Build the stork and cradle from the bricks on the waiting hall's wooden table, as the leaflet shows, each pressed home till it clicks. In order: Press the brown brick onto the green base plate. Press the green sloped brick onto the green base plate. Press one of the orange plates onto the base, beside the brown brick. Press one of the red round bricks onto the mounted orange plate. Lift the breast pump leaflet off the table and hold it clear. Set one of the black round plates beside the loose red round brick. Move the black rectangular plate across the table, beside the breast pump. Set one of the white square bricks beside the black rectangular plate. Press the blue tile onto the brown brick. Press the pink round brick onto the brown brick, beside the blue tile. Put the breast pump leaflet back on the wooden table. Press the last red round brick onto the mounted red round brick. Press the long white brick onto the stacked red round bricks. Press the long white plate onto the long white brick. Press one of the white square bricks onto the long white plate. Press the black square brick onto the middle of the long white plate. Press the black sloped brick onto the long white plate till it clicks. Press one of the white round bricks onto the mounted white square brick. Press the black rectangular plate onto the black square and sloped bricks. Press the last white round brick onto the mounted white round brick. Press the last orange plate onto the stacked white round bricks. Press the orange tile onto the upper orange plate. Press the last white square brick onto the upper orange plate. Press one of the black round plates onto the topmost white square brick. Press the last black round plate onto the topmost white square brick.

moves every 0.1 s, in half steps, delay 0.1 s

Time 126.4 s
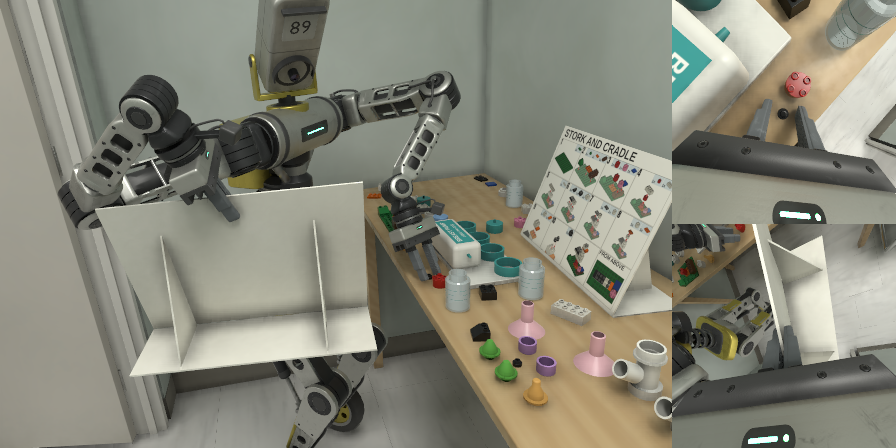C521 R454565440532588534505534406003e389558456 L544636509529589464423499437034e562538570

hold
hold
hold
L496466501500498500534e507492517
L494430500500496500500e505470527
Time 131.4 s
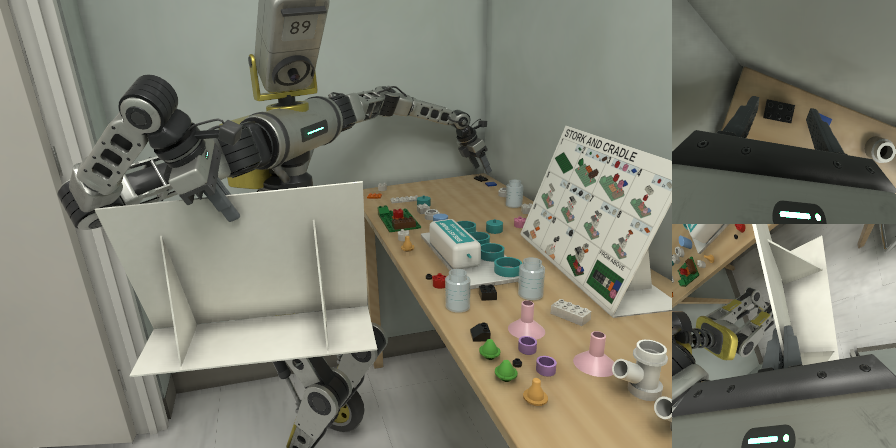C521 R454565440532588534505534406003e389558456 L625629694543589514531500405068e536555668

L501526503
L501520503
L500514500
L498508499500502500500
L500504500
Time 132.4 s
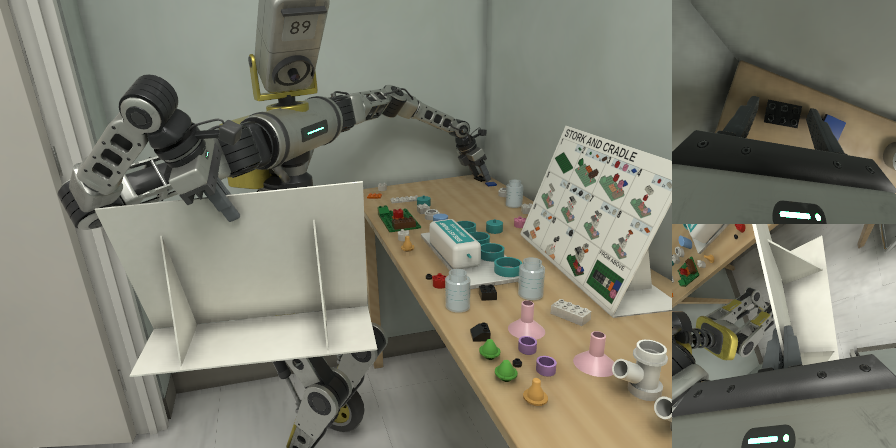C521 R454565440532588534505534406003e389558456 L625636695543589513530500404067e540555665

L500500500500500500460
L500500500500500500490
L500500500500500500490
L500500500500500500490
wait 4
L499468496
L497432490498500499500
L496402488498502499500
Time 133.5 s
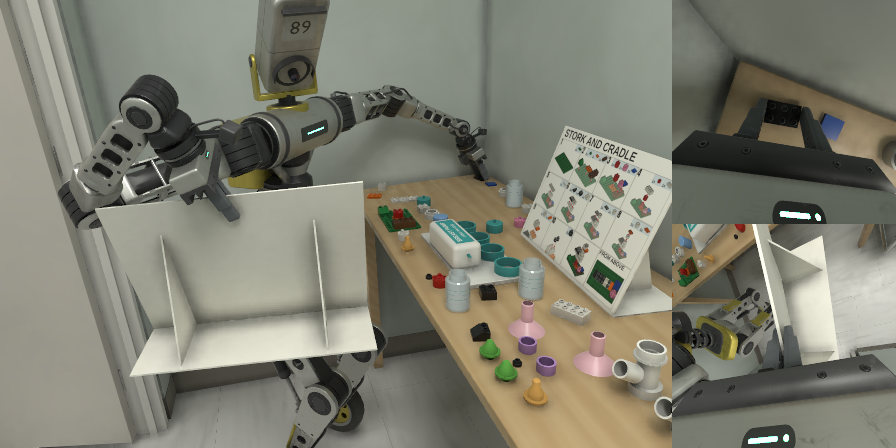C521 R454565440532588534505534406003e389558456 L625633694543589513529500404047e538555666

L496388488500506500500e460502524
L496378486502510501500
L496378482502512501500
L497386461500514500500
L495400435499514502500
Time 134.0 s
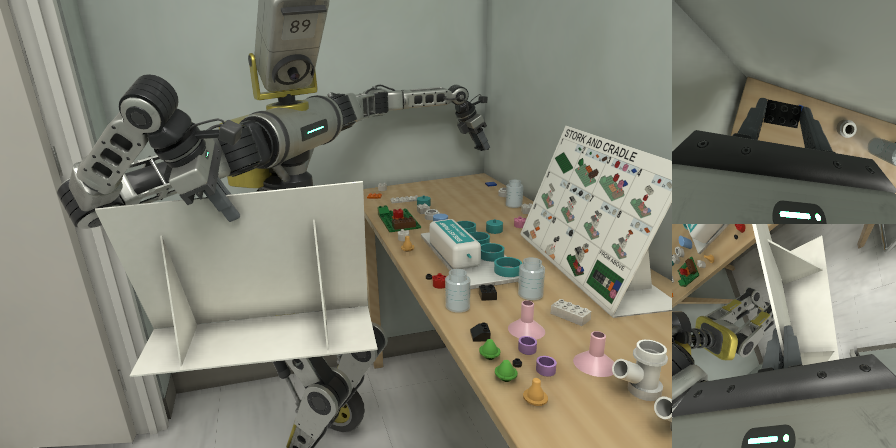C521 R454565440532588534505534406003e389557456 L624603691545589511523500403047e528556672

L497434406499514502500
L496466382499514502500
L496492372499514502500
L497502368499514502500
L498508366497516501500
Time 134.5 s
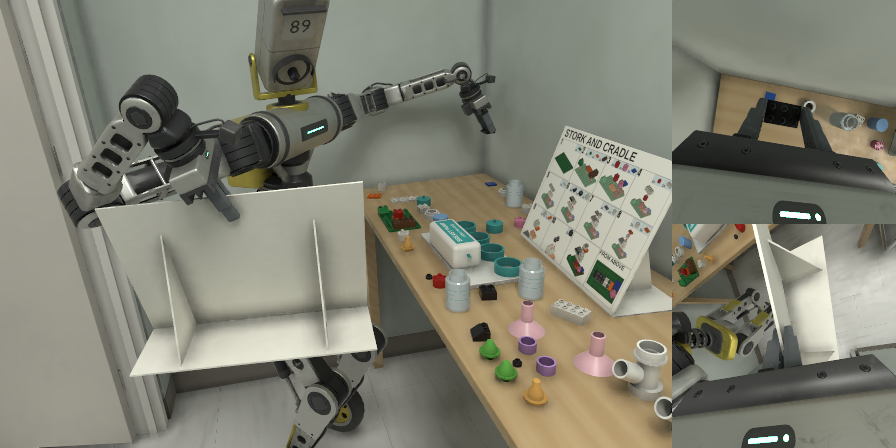C521 R454565440532588534505534406003e389557456 L623587665546589506512500401047e528555672

L497508368497516501500
L497506370500514500500
L494506371500514500500
L496506372499514502500
L496506372499514502500
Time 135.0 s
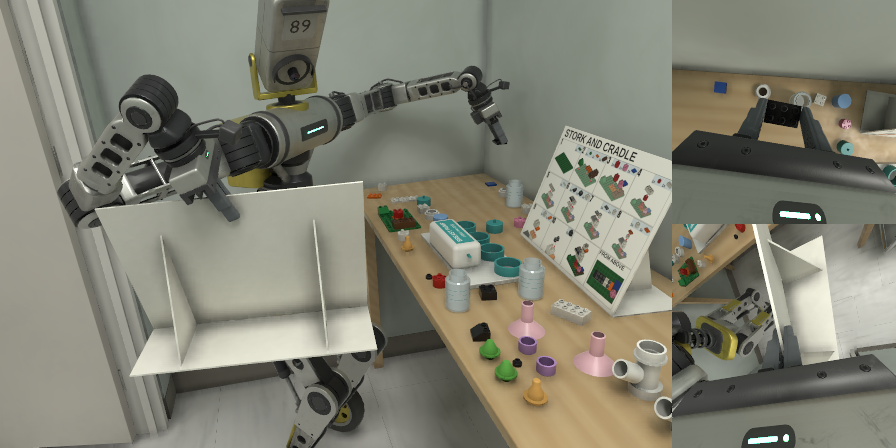C521 R454565440532588534505534406003e389557456 L622588630546589500498500400047e536551668

L496504372498514499500
L493504373498512499500e553480451
L482504375500512500500e552478448
L466504380500514500500e545484450
L440506392500514500500e533490461
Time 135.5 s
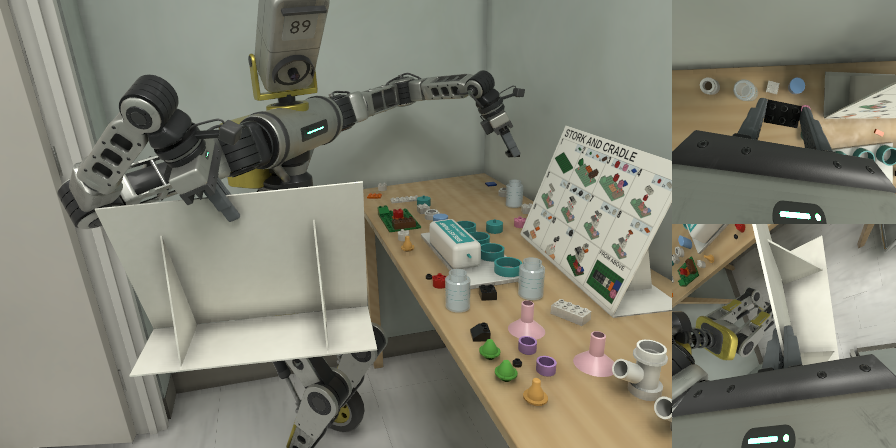C521 R454565440532588534505534406003e389558456 L620590595545589494486500401047e551547655

L418504406498514499500e521486471
L403504420498514499500e515486476
L396504428499514502500e517492474
L393506431499512502500e522490467
L392506433499512502500
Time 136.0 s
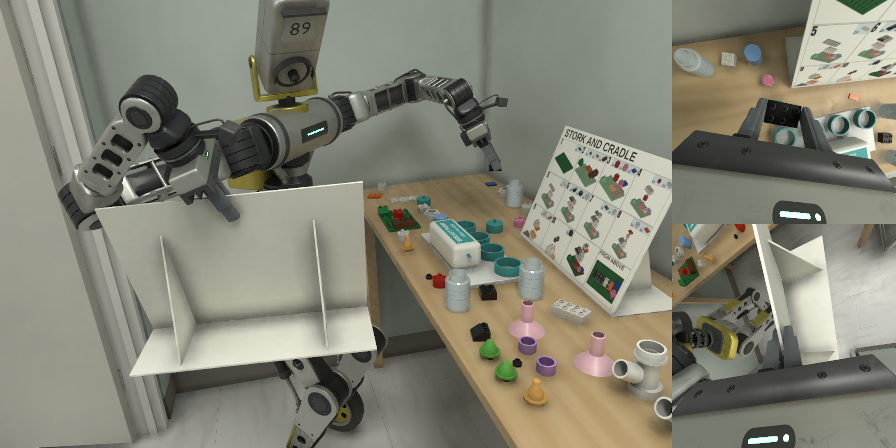C521 R454564440532588534505534406003e389558456 L597591570544589488474500404047e558544647

L391506435501514503500
L392506433501514503500
L390506432500514500500
L390506432500514500500e530476394
L393506431499512502500e524474381
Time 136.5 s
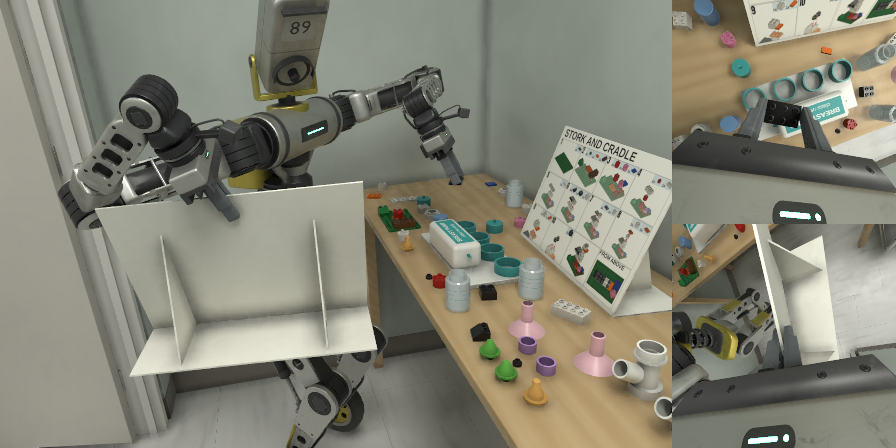C521 R454565440532588534505534406003e389558456 L568593551542589483462500407047e566540629

L397512430499512502500e515484372
L407536432500514500500e509504372
L426564432500514500500e502524380
L459588441499514502500
L489604454499512502500
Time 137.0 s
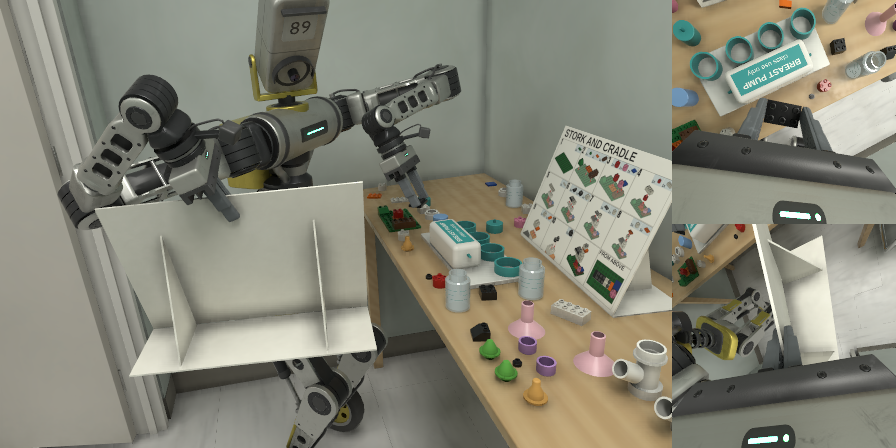C521 R454565440532588534505534406003e389558456 L542601532540589478451501413047e570538595

L507600467497510501500
L513584475498510499500
L512568483498508499500e500534489
L509554486500506500500e498524493
L508540488500506500500
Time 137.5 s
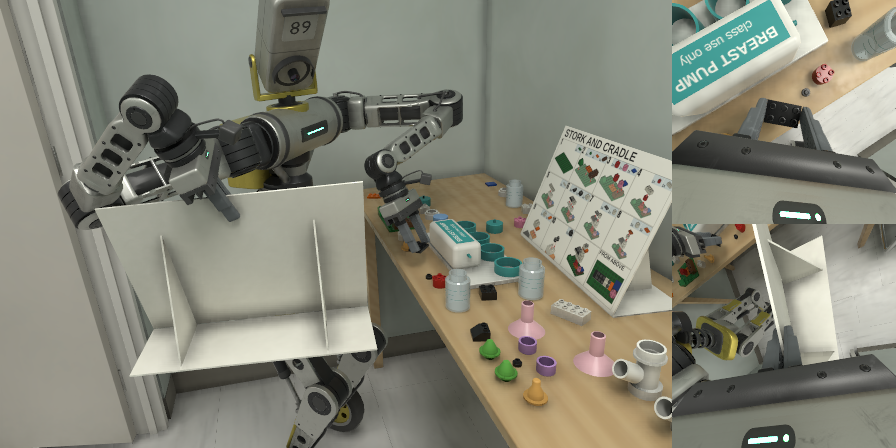C521 R454565440532588534505534406003e389558456 L541625523537589474443500418047e569553586

L505530491
L503518497
hold
hold
hold
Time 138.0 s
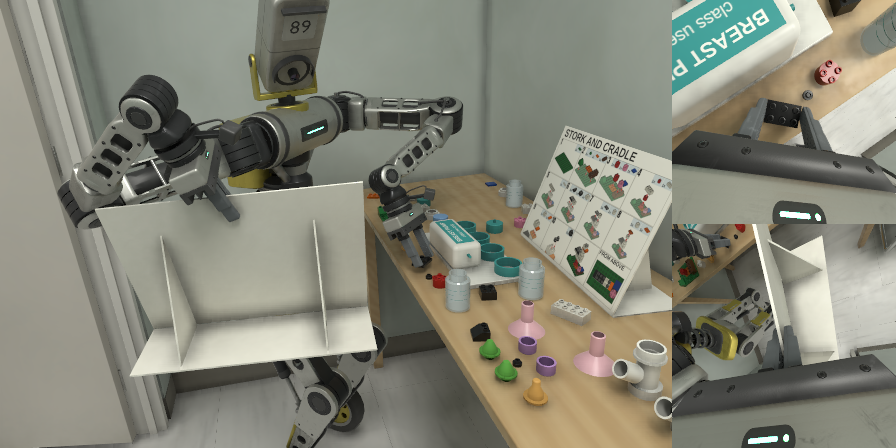C521 R454565440532588534505534406003e389557456 L543631521537589473441500419047e569557585

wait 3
L500508500
L499518502
L499520502
L502514501
L502510501
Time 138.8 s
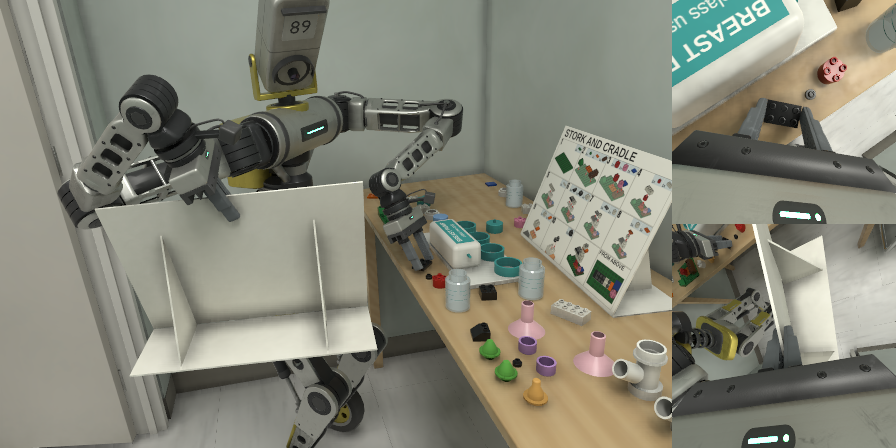C521 R454565440532588534505534406003e389557456 L543634521537589473441500419047e569559585

L500506500
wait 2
L500500500
hold
L500500500500500500519
hold
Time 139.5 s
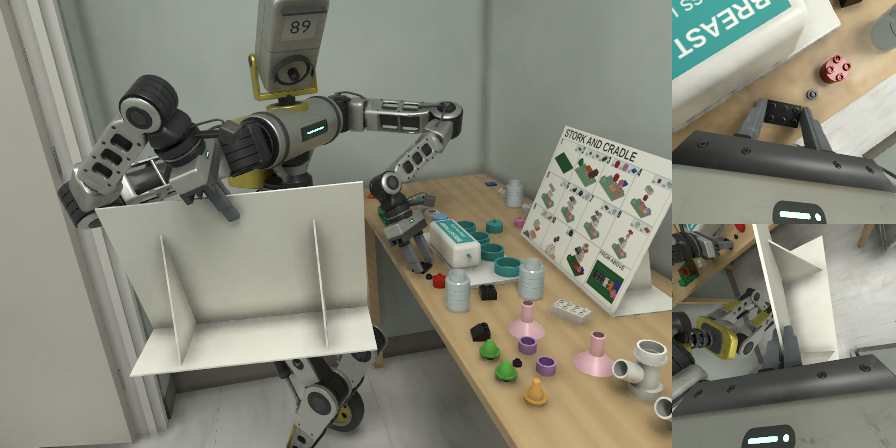C521 R454565440532588534505534406003e389557456 L543636521537589473441500419047e569560585

hold
hold
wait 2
L498470499
L495434496500498500500
L493408495502484501500e500446487
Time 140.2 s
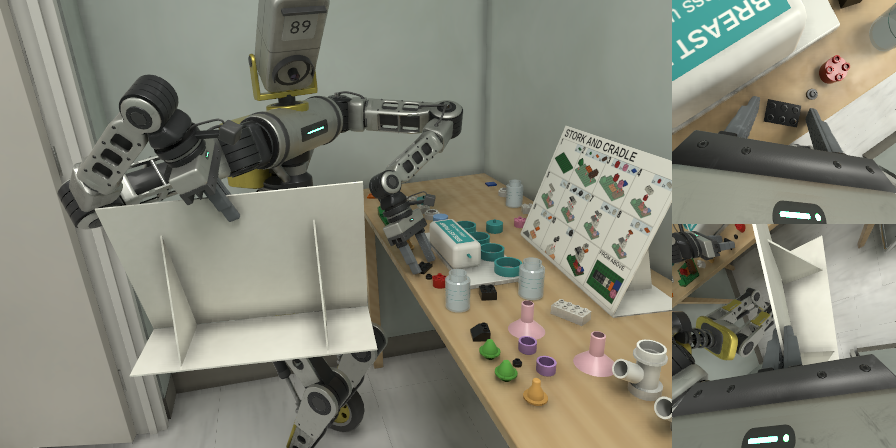C521 R454565440532588534505534406003e389557456 L543633521537589473441500419066e569559585

L495394496503466503500e493438478
L511390506503456503500e496442492
L531398519502452505500e499448515
L565432539501450504500
L590470557501450504500
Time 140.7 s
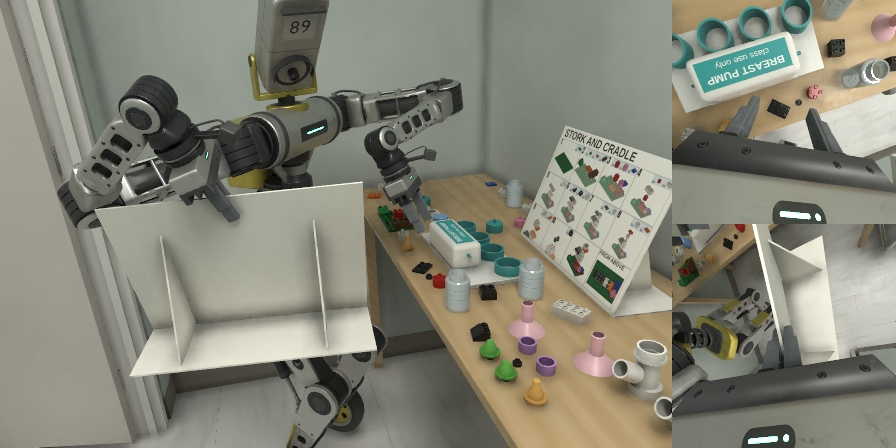C521 R454565440532588534505534406003e389558456 L545606522540591486468500405066e569544584

L602498567501450504500
L603510568501450504500
L603514568501450504500
L603516568501452504500
L600516571499452504500e497506558
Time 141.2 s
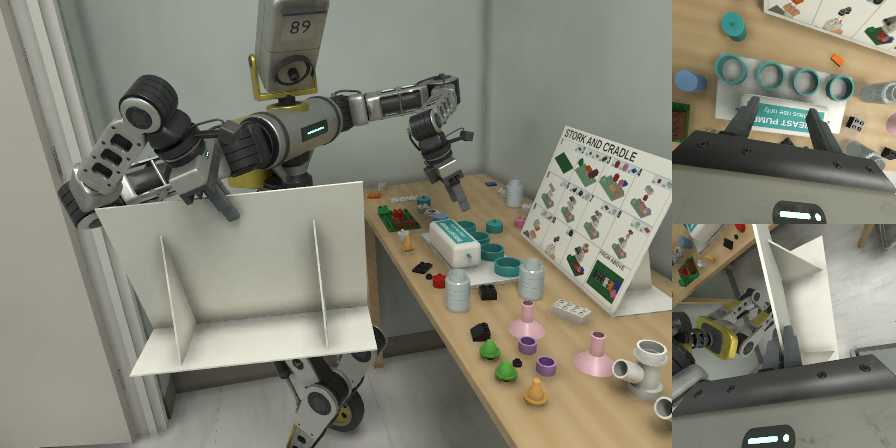C521 R454565440532588534505534406003e389558456 L571604539538592505515500401066e571545605

L598516572499450502500
L594516577499450502500
L587520585499452504500
L580522592497452503500
L575524596497452503500
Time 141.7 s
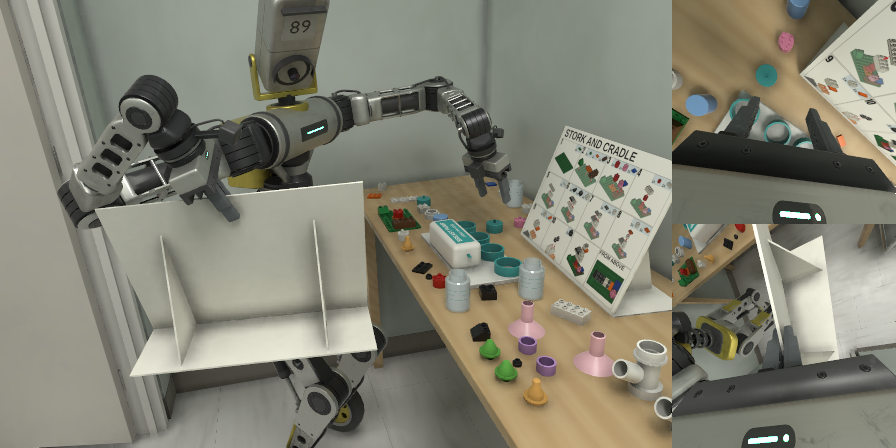C521 R454565440532588534505534406003e389557456 L597609560528594520558500418066e570548620

L570524598497452501500
L568526598497450501500
L571530595496450501500e492506518
L573534589496452501500e501508504
L572536574497458501500e503518486
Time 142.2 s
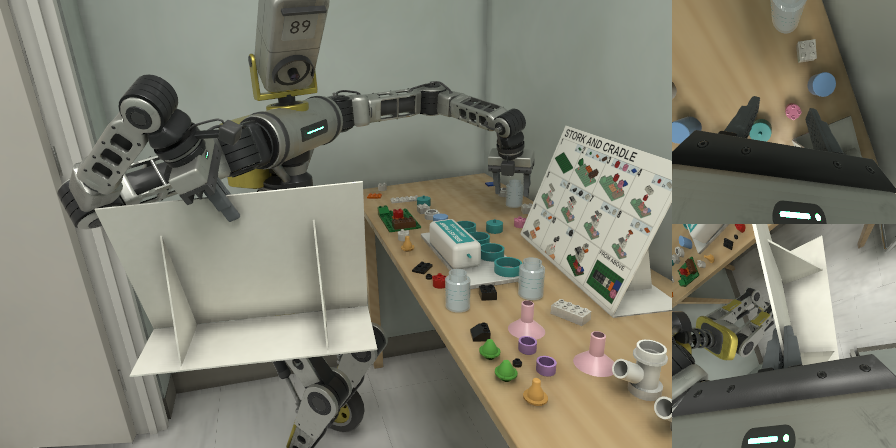C521 R454565440532588534505534406003e389558456 L617616587514595527588500453066e567551630

L564538558497464501500
L553534542498470499500
L541526529498478499500
L523516512498488499500
hold
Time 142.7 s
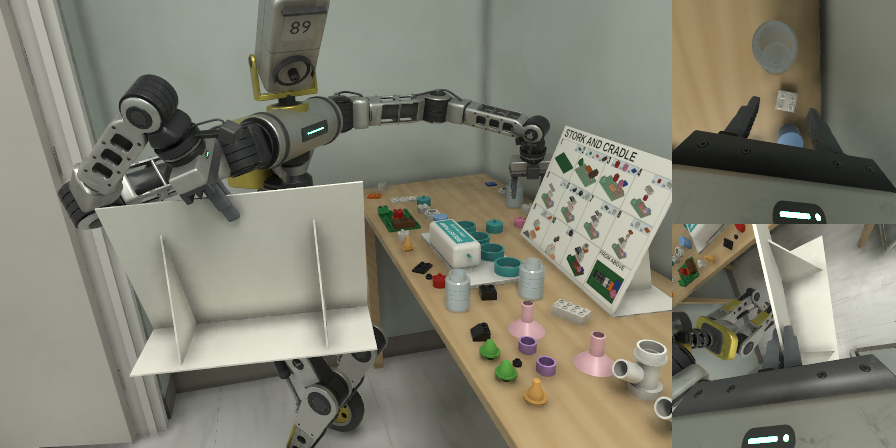C521 R454565440532588534505534406003e389558456 L633625602504596527599501484066e569557622

hold
hold
hold
L499516504501502498486
L497532508501504498500
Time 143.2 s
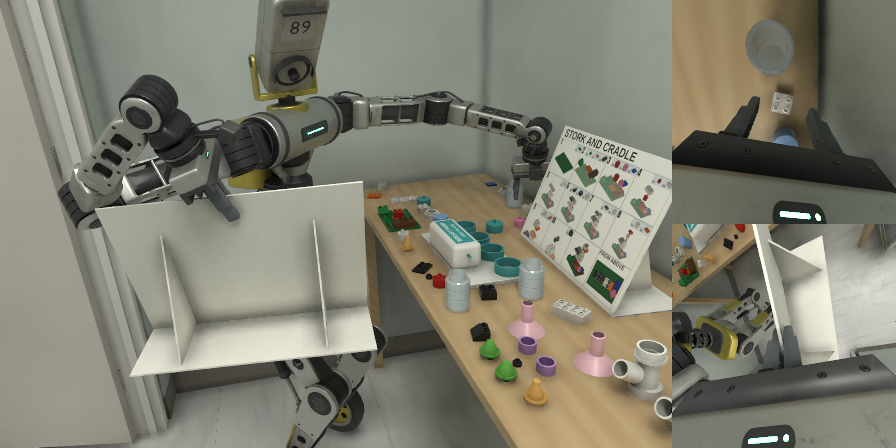C521 R454565440532588534505534406003e389558456 L634626602504596527599500486066e570557621

L498538506
L500532500
L501522498
L500514500
hold
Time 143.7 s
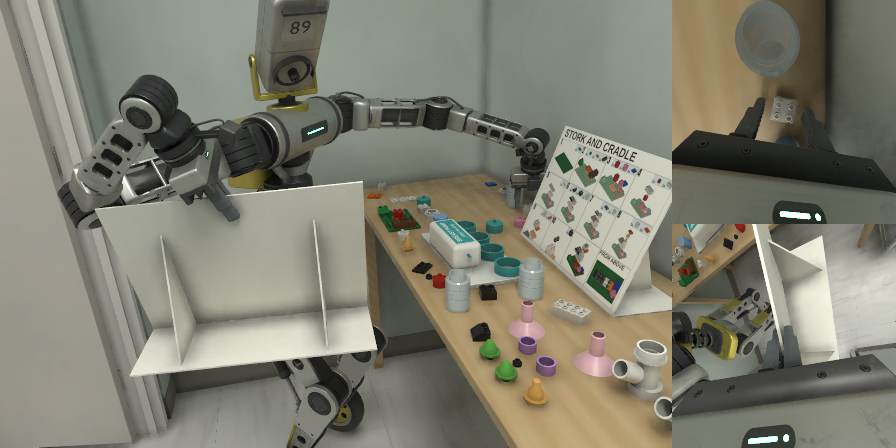C521 R454565440532588534505534406003e389558456 L633634603505596527599500484052e569561621

L500502500
hold
hold
L500500500502500501460
L500500500502500501460
L500500500500502500460
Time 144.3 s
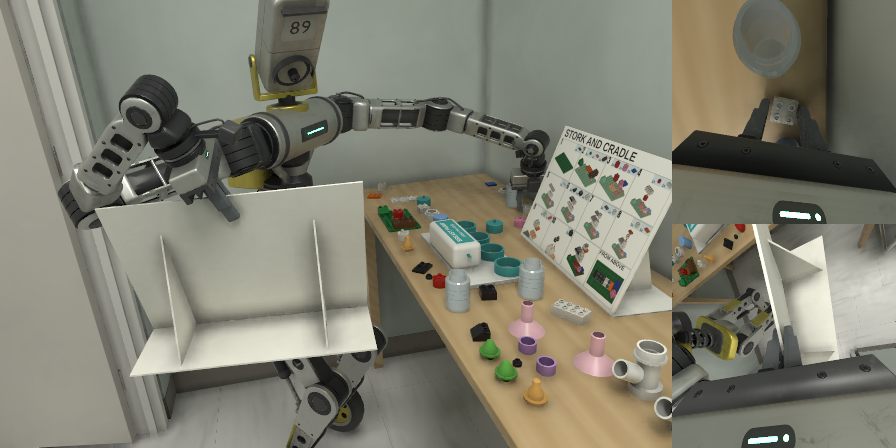C521 R454565440532588534505534406003e389558456 L633635603505596528599500484031e569561620

hold
hold
hold
L496468499500502500500
L489434494500508500500
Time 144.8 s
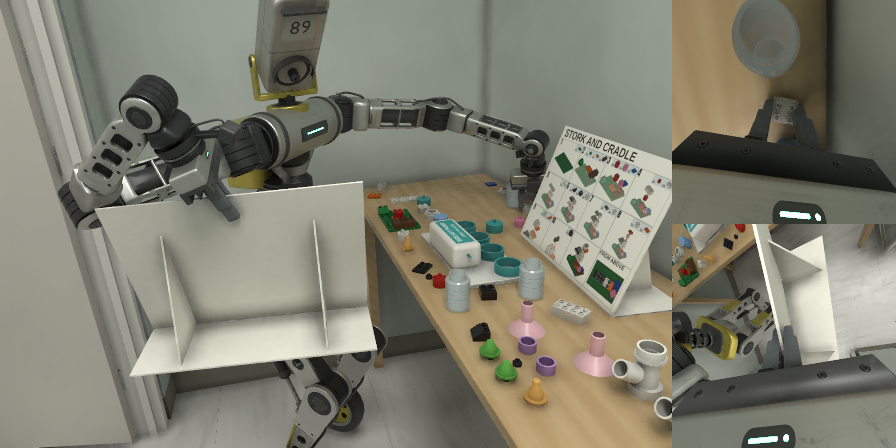C521 R454565440532588534505534406003e389558456 L633634603505596528599500483030e569561621

L471412481500524500500
L450414466500540500500
L429430448500550500500
L414450432501552503500
L406466423501552503500
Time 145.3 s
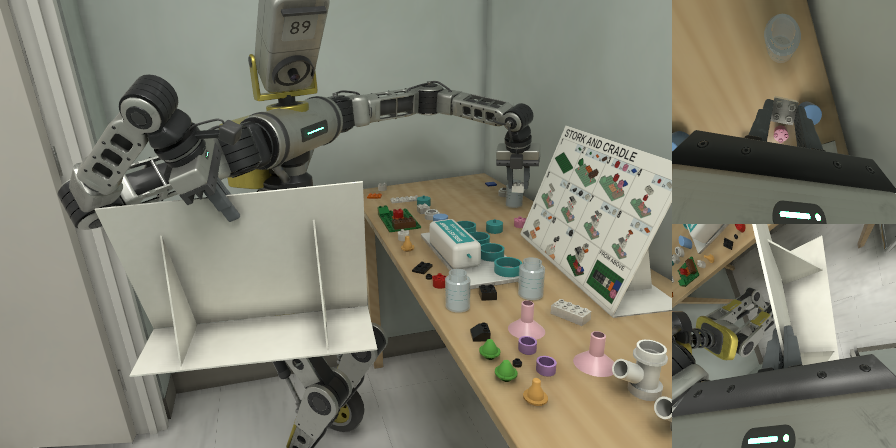C521 R454565440532588534505534406003e389558456 L621613594515596524588499453030e566552633

L403476420499552502500e495482509
L403478420499552502500
L401478419501554503500
L399482420501554503500
L397488424499552502500
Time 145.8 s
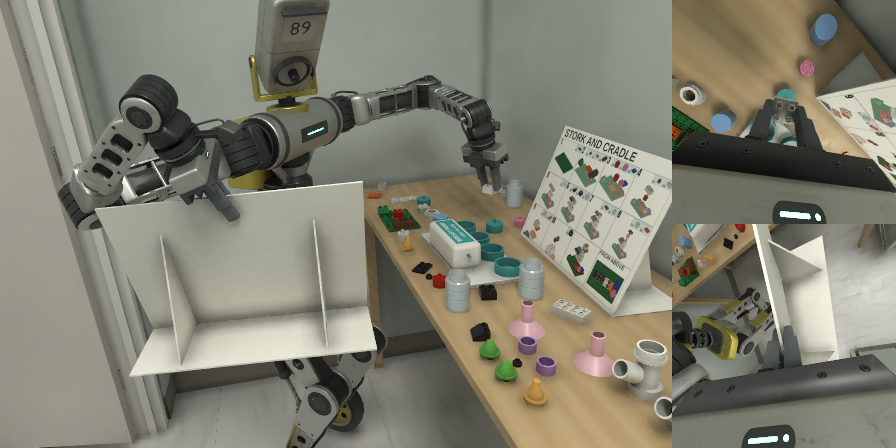C521 R454565440532588534505534406003e389558456 L594606572524596516555500416030e565547635

L394494427499552502500
L390500432499554502500e515488452
L387506435501554503500
L386508439501552503500
L385510441499552502500
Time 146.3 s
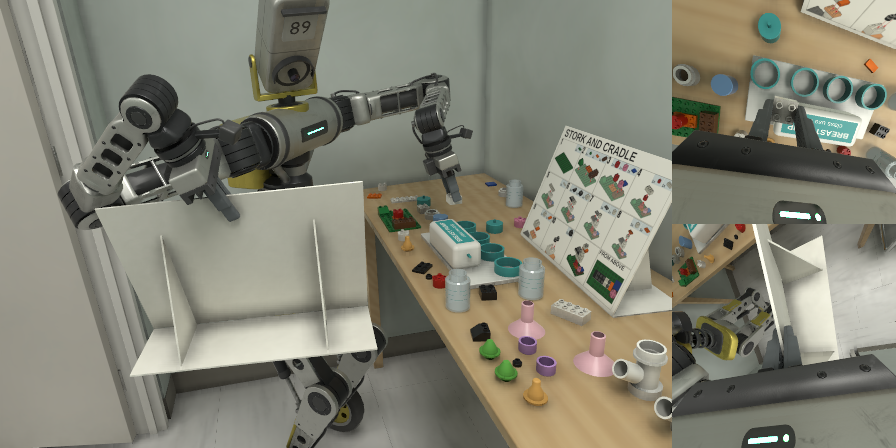C521 R454565440532588534505534406003e389558456 L565605554529596503508500400030e569545623

L389514442499552502500
L401532444499552502500
L417552448499550502500
L449568463499542502500e498534444
Re500500500 L480572478500534500500e499534478
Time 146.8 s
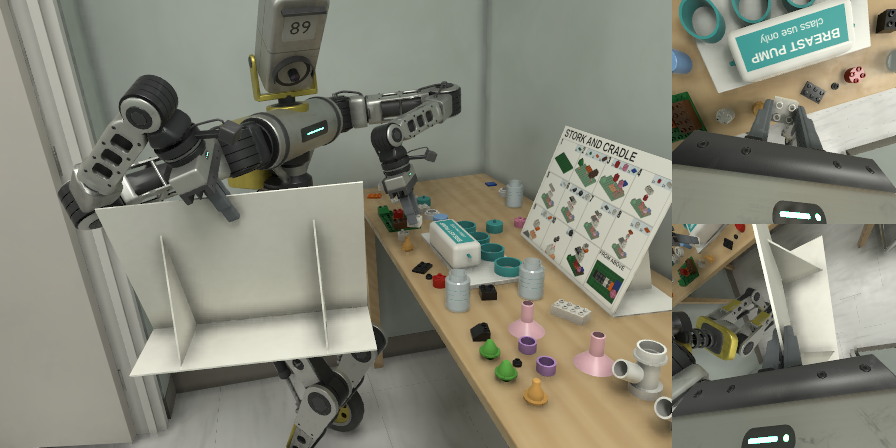C521 R454565440532588534505534406003e389558456 L539614539526596490462500408030e572549600

L499564491498528499500e499534502
L506552496498522499500e500528511
L509540499500516500500e502518513
L508530501500512500500e500512511
L504516499
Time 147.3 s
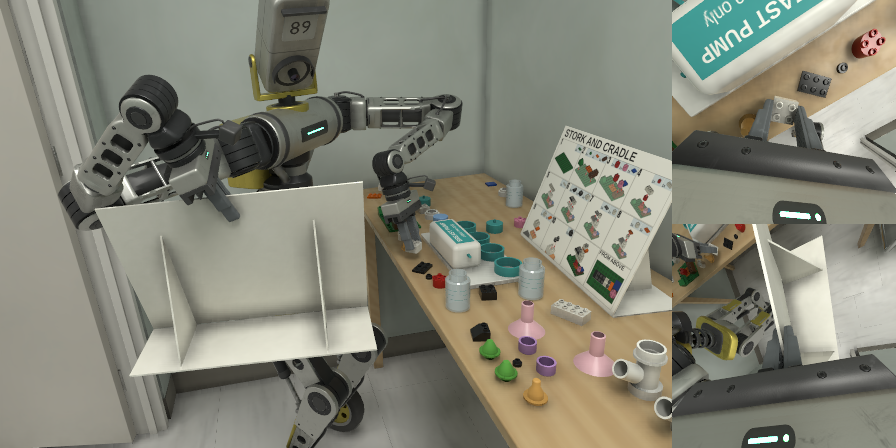C521 R454565440532588534505534406003e389558456 L539629537523596484442500418030e571557598

L502504501500502500500
hold
hold
L500500500
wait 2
L500510500
L498518499499500502500
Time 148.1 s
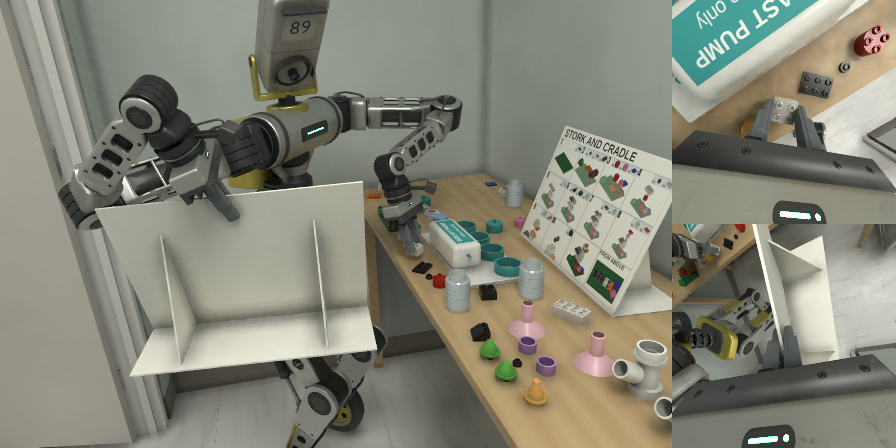C521 R454565440532588534505534406003e389558456 L539630537523596483441500419030e571558599

L498518499
L500514500
L500510500
L499506502
L502504501
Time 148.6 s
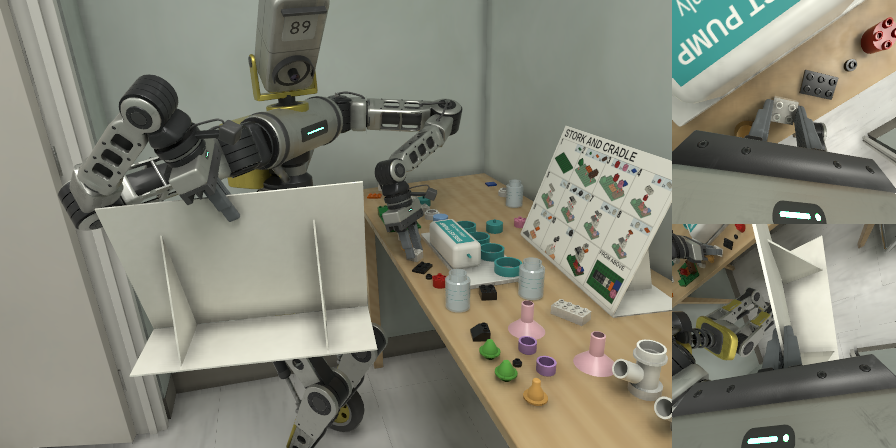C521 R454565440532588534505534406003e389558456 L539634537522596483441500419030e571560599

L502502501
hold
hold
L500502500500500500520
hold
L500500500
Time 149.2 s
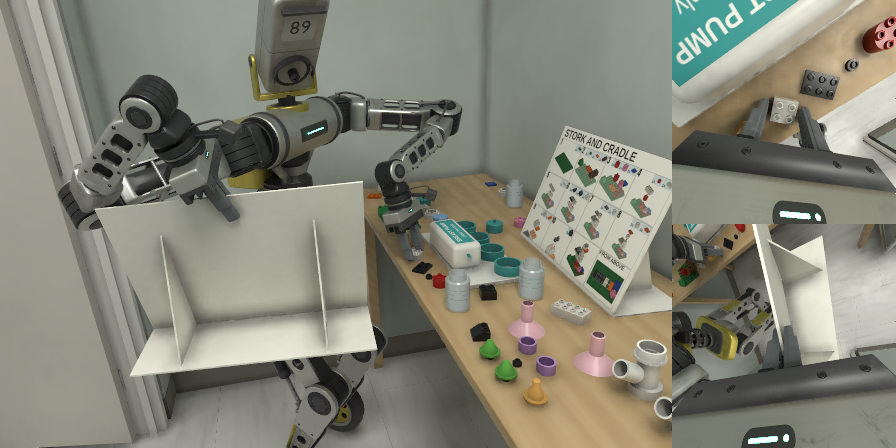C521 R454565440532588534505534406003e389558456 L539635537522596483441500419050e571561599

hold
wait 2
L500466500500496500500
L502430501502488501500e506454502
L504406508502466505500e504444501
L510396520504442508500e502444513
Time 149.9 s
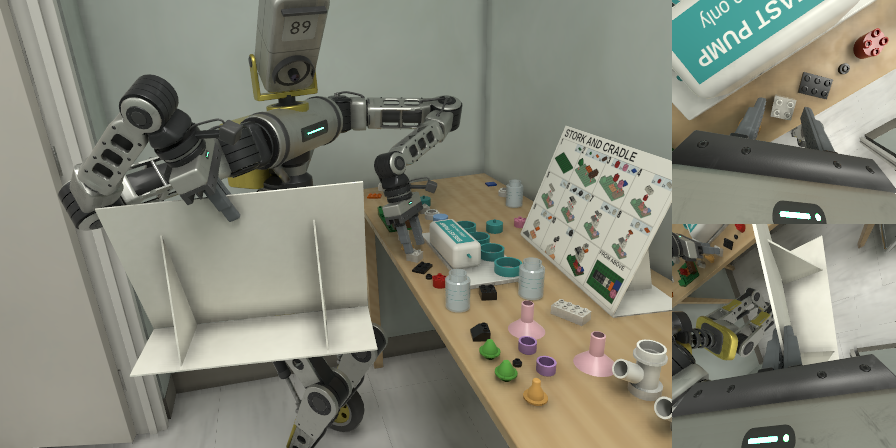C521 R454565440532588534505534406003e389558456 L539627537523596484444500417050e571556599

L528412552505430510500e500456549
L547440584504426512500e495472594
L557476603502426513500
L561502610500426511500
L562512613499426510500
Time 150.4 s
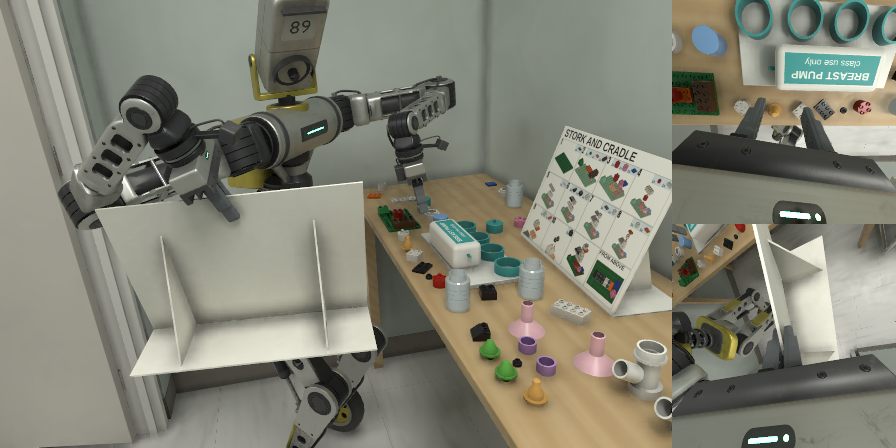C521 R454565440532588534505534406003e389558456 L549608553518598500503499400050e570547618

L561514612499426510500
L561514612497426509500
L562514613495426509500
L562514613493426508500
L563514611491426507500
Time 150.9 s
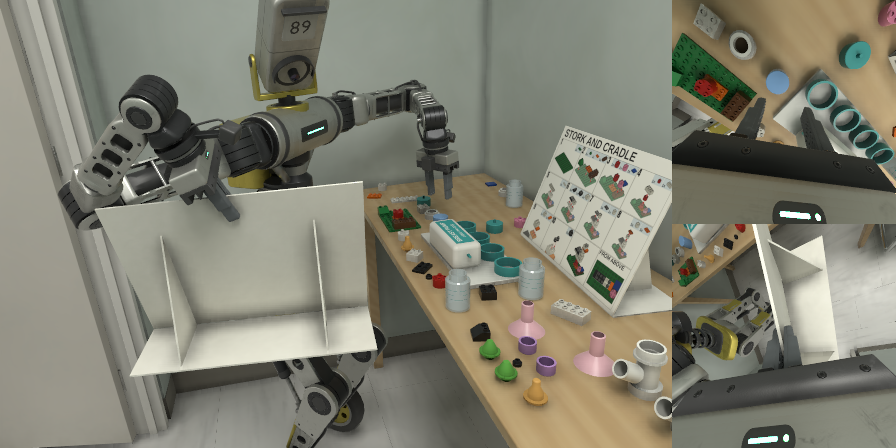C521 R454565440532588534505534406003e389558456 L565612584506600505567500426050e554552653

L563514611492428506500
L563514611492428504500
L561514610490426503500
L562514613489426500500
L562514613490428499500e459506522
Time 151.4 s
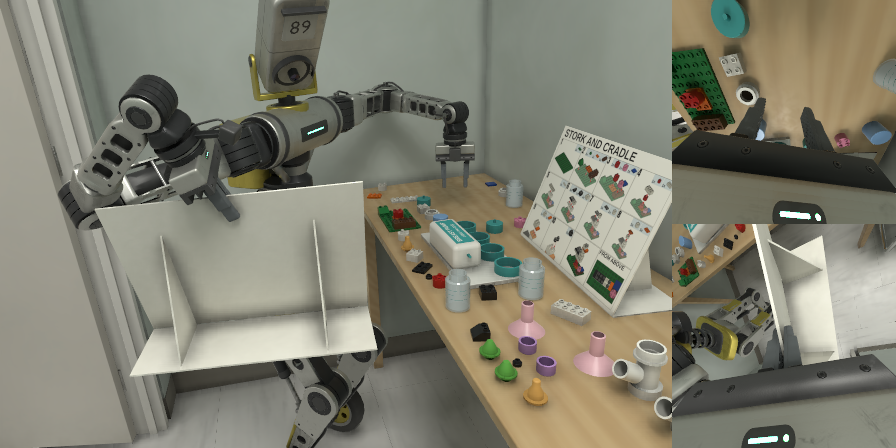C521 R454565440532588534505534406003e389558456 L582616614499600497599500487050e534553669

Re499498502 L561514610491428497500e470506513
L561512610491426495500e480504508
L563512611491426495500e489502502
L563516611492426493500
L564514609493428491500
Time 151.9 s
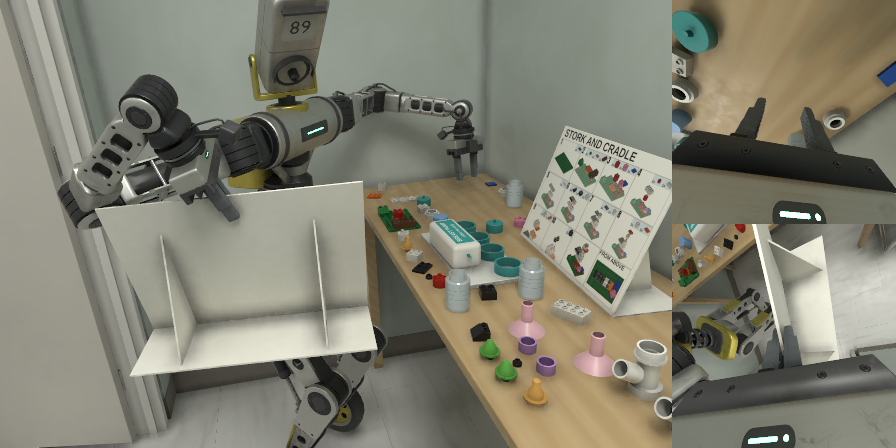C521 R454565440532588534505534406003e389558456 L599619645507599488584500554050e527554673

L564514609494428492500
L566516603495428490500
L573516583497434490500
L577516559499442491500
L572514525499454491500
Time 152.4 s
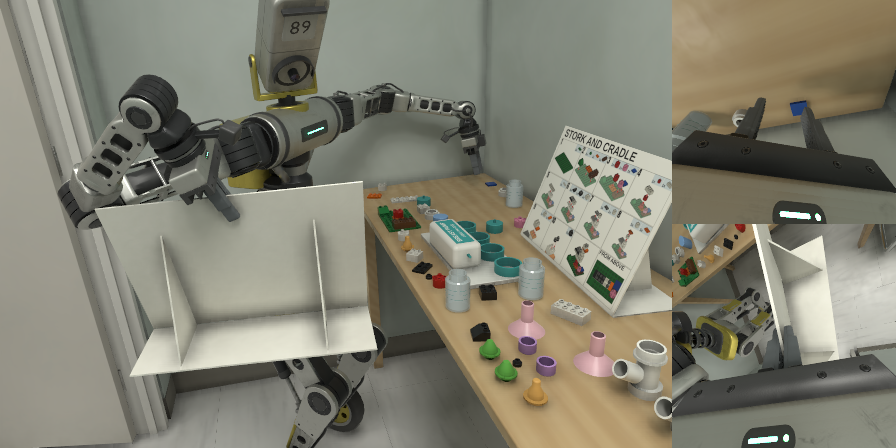C521 R454565440532588534505534406003e389558456 L617623673522597492532501595050e535554669

L558512499500464494500
L535508491501480496500
hold
hold
hold
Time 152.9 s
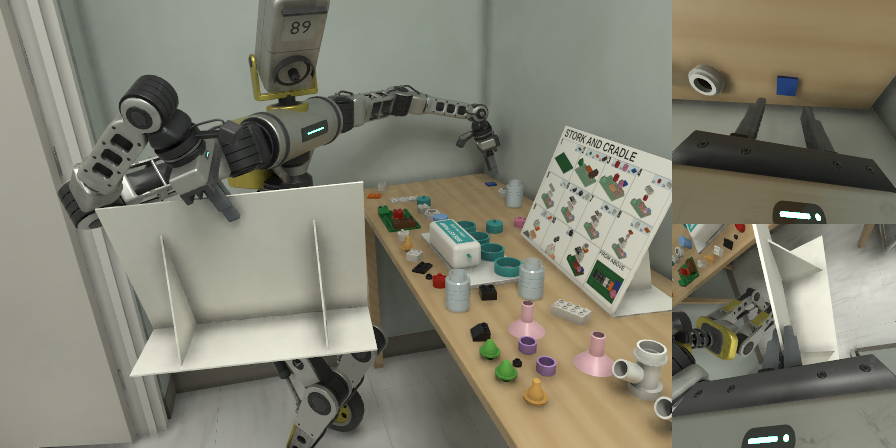C521 R454565440532588534505534406003e389558456 L629626676528596498505500600050e546555661

hold
L500516500
L500530500
L500536500
L500536500
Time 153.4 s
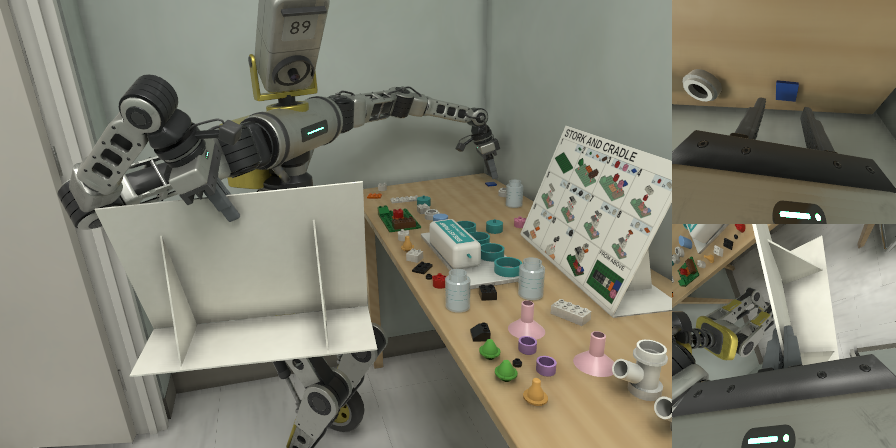C521 R454565440532588534505534406003e389558456 L629630676528596498506500600050e546556660

L499528502
L499520502
L498512499
L501508498
hold
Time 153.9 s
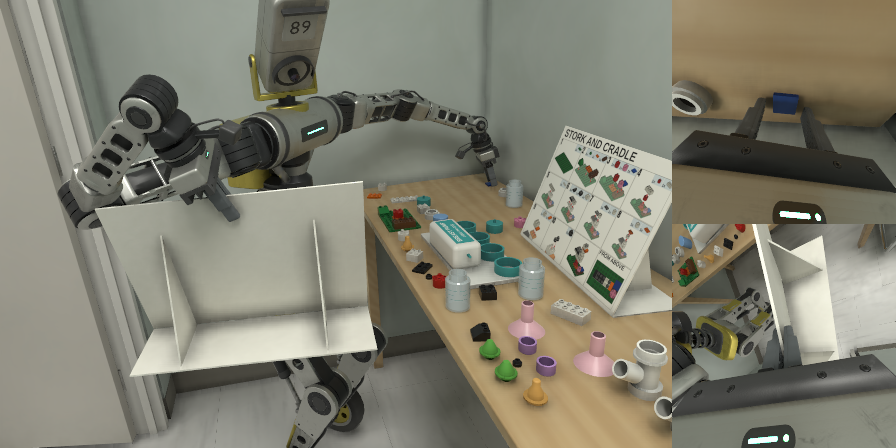C521 R454565440532588534505534406003e389558456 L628636676528596498506500600050e548558659

hold
hold
L500500500500500500460
L500500500500500500460
L500500500500500500460
L500500500500500500490
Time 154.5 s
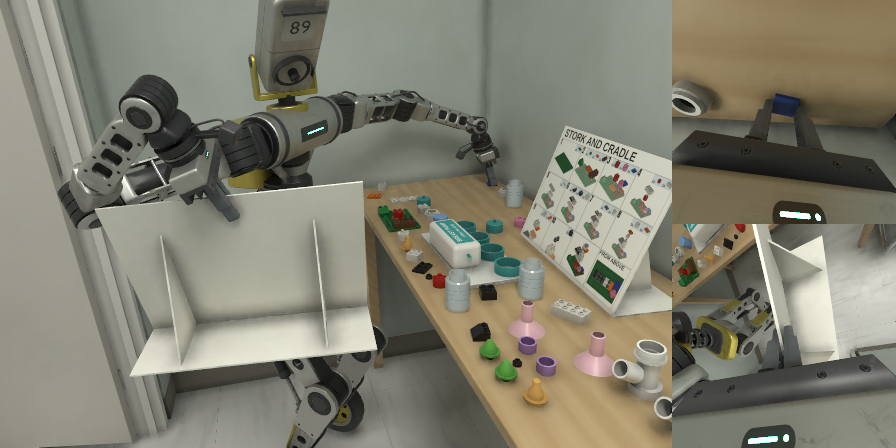C521 R454565440532588534505534406003e389558456 L629636676528596498506500600031e548558658

L499500502500500500490
L499500502500500500490
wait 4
L497472497500504500500
L493442489500512500500
L477434462500534500500
L459446435499558502500
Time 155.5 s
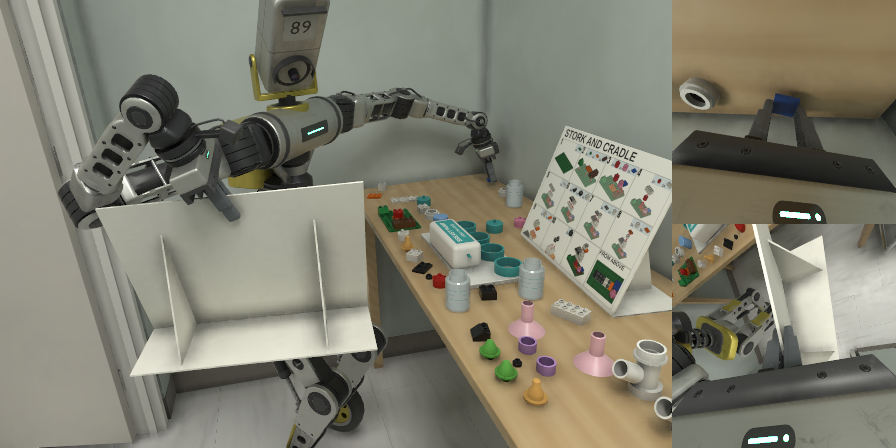C521 R454565440532588534505534406003e389558456 L628630675528596498510500600031e545556661

L445464415499570502500
L439482402500574500500
L436494397498576499500
Re502500501 L434498397499576502500e474506514
L434498397499576502500e485506507
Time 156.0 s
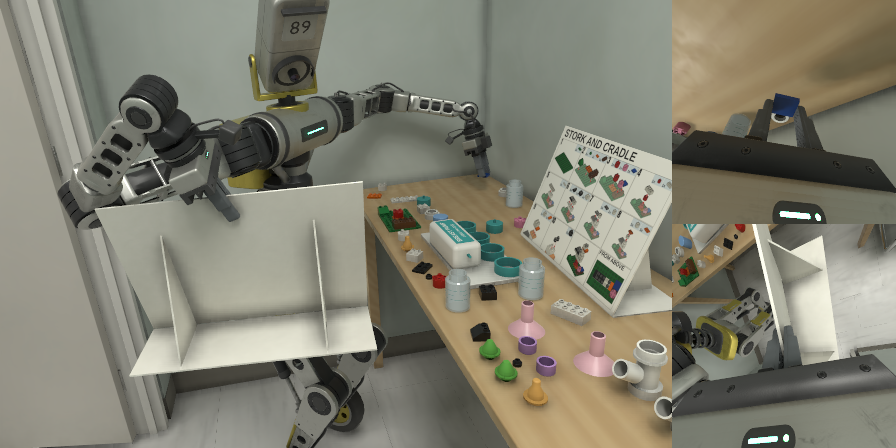C521 R454565440532588534505534406003e389558456 L614621652522596482566499575031e532553670

L434496397499576502500e493502502
L434498399499576504500e503500499
L434498397499576502500
L435498395497576501500
L436498397497576501500
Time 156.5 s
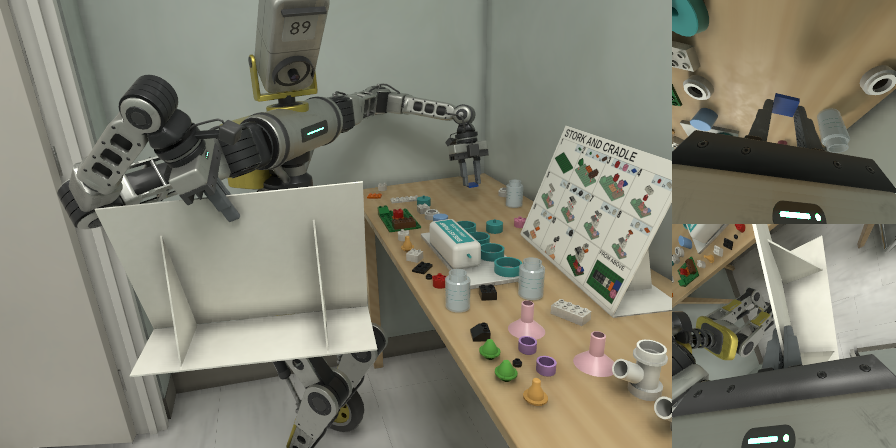C521 R454565440532588534505534406003e389557456 L596620625504596473599499514031e530554671

L436498399499576502500
L436496399500574500500
L439496402500572500500
L442496410499568502500e559494459
L450496423499556502500e553490457
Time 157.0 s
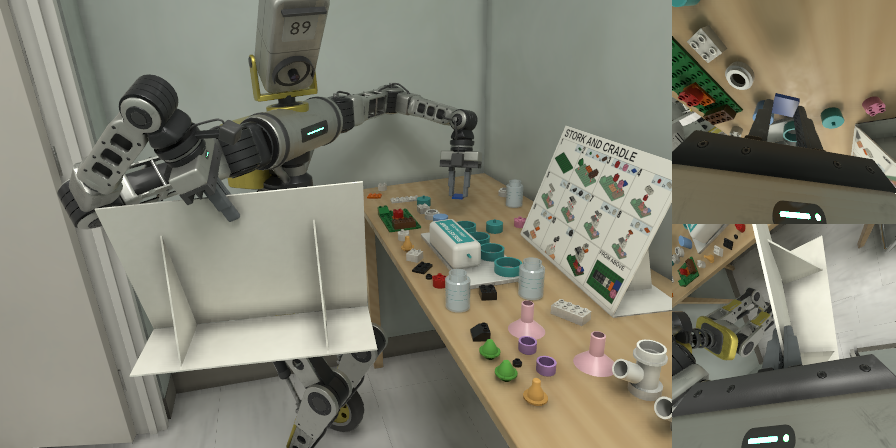C521 R454565440532588534505534406003e389557456 L579619597486596477584500446031e541554664

Re501504498 L460498437500546500500e544492460
L468500451500536500500e536496464
L476498460499530502500
L481498470499522502500
L484498478498516499500
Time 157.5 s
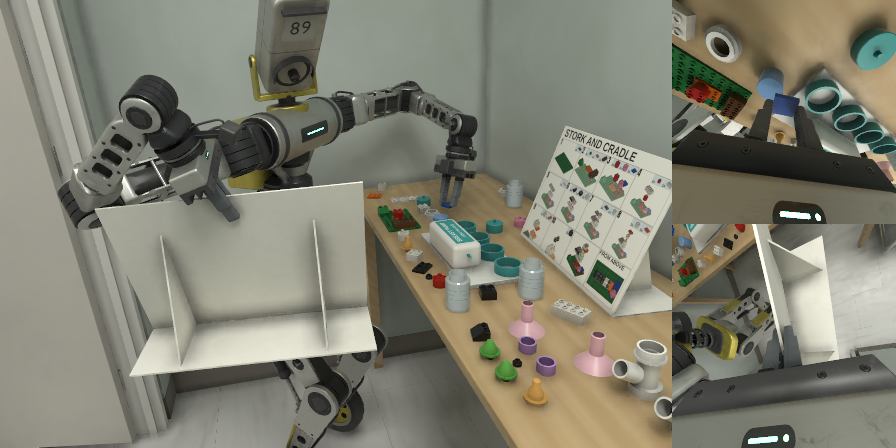C521 R454565440532588534505534406003e389558456 L568618581477596486554500416031e553552654

L492498487498510499500
hold
hold
hold
hold
R500490500e500490500 L499492502e500490500
